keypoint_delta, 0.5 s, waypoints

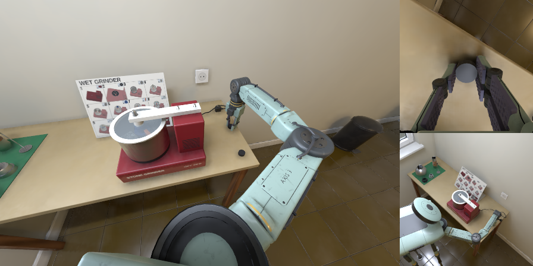R 183 540 566, 1 100 0, 68 0 -73, 30. Base. Head 8 47. Camera 1343, 0 73 68, 100 0 0

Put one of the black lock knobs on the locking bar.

R481320484498500480501500523 B500500500 E501500
